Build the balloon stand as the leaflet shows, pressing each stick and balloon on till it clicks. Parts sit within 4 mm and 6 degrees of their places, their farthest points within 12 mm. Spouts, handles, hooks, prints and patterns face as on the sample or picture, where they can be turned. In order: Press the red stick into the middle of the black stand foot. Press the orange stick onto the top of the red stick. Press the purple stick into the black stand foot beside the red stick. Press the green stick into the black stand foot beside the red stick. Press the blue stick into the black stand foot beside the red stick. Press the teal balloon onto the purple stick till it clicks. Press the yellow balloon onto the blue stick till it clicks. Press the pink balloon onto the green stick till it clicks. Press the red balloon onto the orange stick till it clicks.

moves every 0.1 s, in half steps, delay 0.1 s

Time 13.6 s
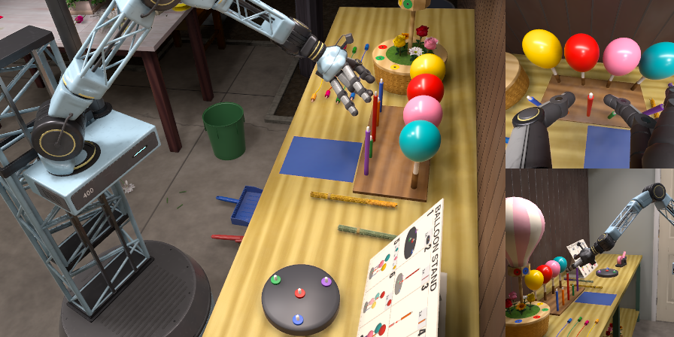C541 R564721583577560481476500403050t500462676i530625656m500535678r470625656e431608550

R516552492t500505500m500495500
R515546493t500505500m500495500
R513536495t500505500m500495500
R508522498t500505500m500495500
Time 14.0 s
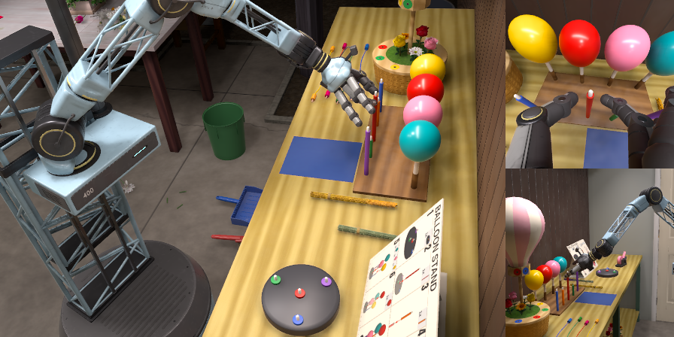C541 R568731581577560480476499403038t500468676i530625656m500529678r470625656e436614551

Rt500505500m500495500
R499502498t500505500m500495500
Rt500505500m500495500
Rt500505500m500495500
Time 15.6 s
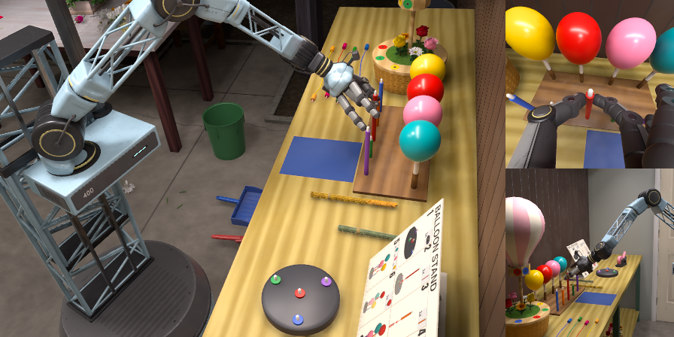C541 R569734581577560481476499403006t500483675i530614666m500513677r470614666e438616551

R500488500i500492505r500492505
R500472500i500492505r500492505
R493454497i500492505r500492505
R489446493i500492504r500492504
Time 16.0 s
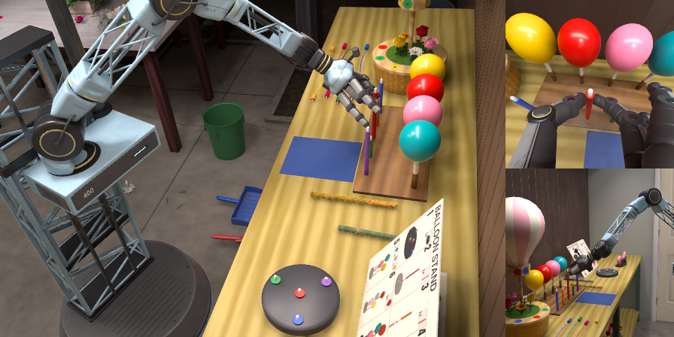C541 R569730581577560481476499403006t500483675i530604672m500513677r470604672e437615550

R473440479
R451438462500502500500
R433446442499502498500i500496501r500496501e436434478
R427464429
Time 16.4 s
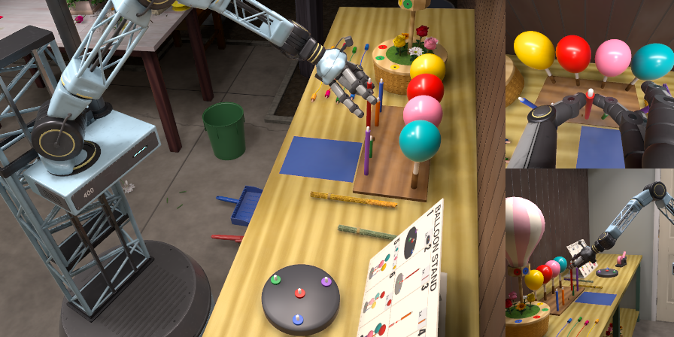C541 R561717575578560480476500403006t500483675i530597675m500513677r470597675e429606547

R432484417500502500500
R435494408500502500500
R440502403499504498500
R444506403
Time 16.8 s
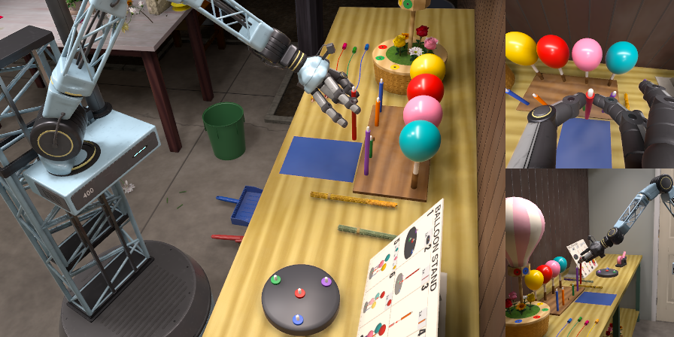C541 R547714557578559479475500403006t500483675i530594676m500513677r470594676e416594540

R450510402
R453510398499504498500
R454510397
R455512398499504498500
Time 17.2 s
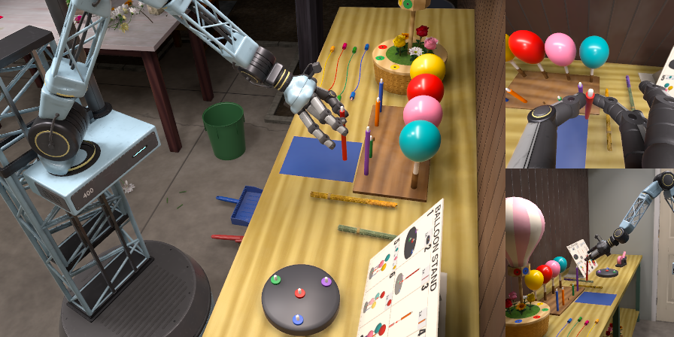C541 R535716534579557477473500404006t500483675i530594676m500513677r470594676e408588528

R457510397498506497500
R459508396498508497500
R461508395498508497500
R461508395498508497500
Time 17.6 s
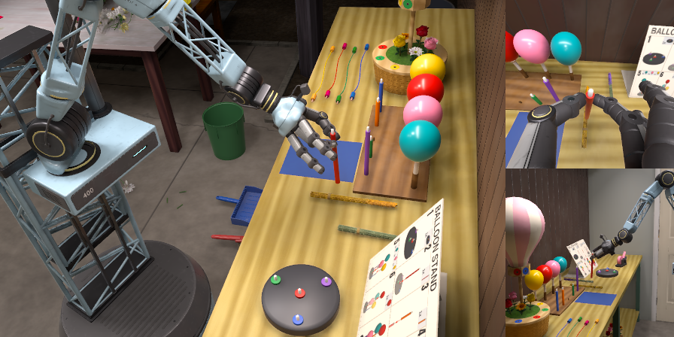C541 R527718515579555474469499405006t500483675i530594676m500513677r470594676e405586521

R461508395498508497500
R463506396499508498500
R463504396499510498500
R463504396500510500500
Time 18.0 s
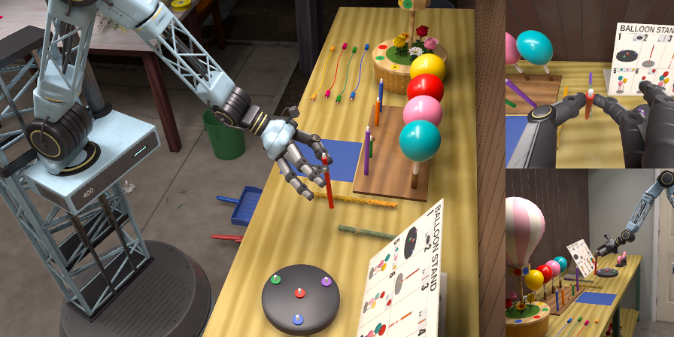C541 R519719492579553469463499407006t500483675i530594676m500513677r470594676e401585512

R463504396501510502500
R464502393501510502500
R464500393502510503500
R465500395501508506500
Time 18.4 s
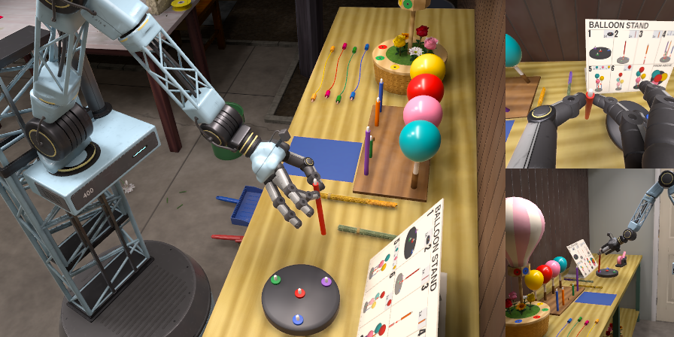C541 R512720470576554464457500410006t500483675i530594676m500513677r470594676e397585504

R465498395502508508500
R464498393504508507500
R465498395503506505500
R468498400503506505500
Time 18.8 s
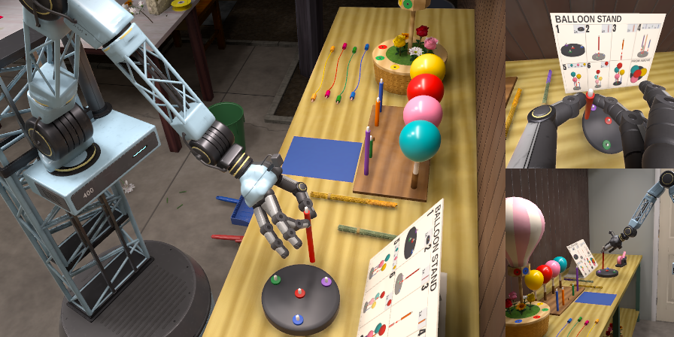C541 R504720447571559461452500412006t500483675i530594676m500513677r470594676e391584496

R474496418
R481498441501502502500
R488498465
hold
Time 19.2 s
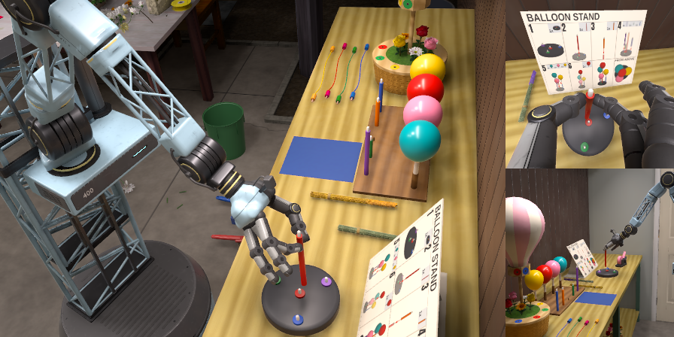C541 R499719431569561460450500413006t500483675i530594676m500513677r470594676e386585487

R499500498
hold
hold
hold
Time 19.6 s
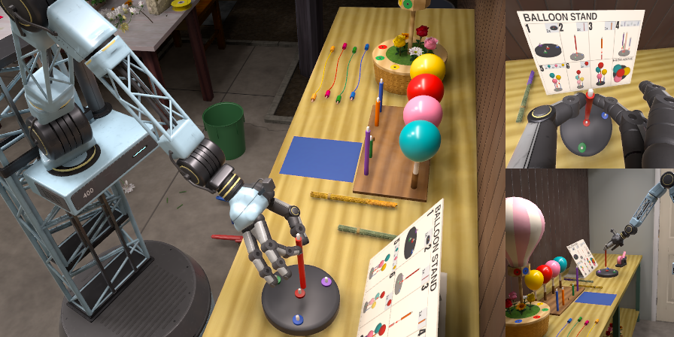C541 R499719431569561460450500413006t500483675i530594676m500513677r470594676e386585487

R499500503
R494506506498500501500
R487514510e509500511
R487520510e511502507
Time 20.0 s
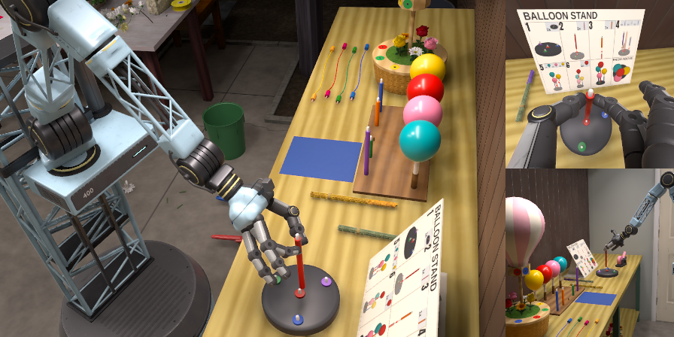C541 R498720431569561460450499413006t500483675i530594676m500513677r470594676e386585487

R492520507498500501500e511506498
R497520502
R500520500
R500520500
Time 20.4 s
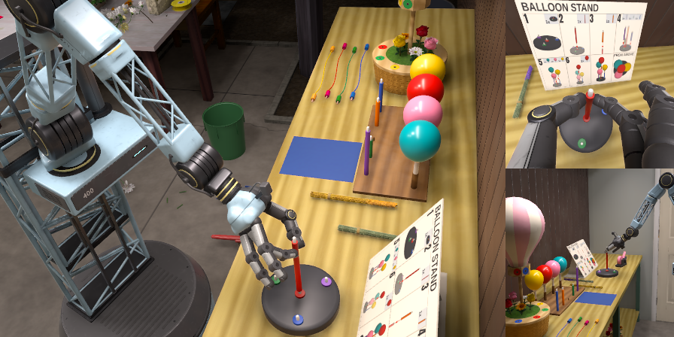C541 R497725433568561459450498413006t500483675i530594676m500513677r470594676e389586487

R500522500
R498526501
R500526500
R498530501
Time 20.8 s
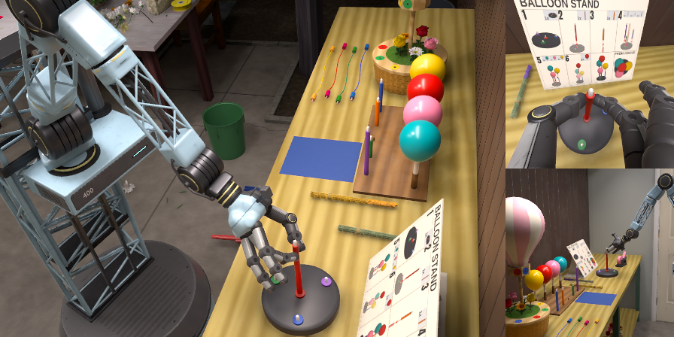C541 R497728433569560459450498413006t500484674i530594676m500513677r470594676e391588485

R500530500
R498530501
hold
hold
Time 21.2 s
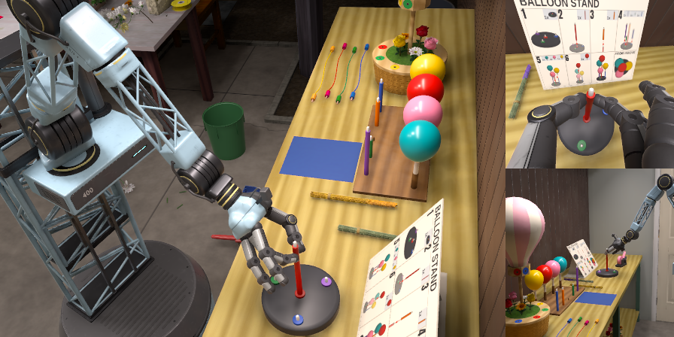C541 R497728433569559459450498413006t500484674i530594676m500513677r470594676e392589484

R500516500t500520491m500468483
R500504500t500507498m500488496
R500504500t500499500m500499500
R500504500m500500499
Rt500500499m500500499
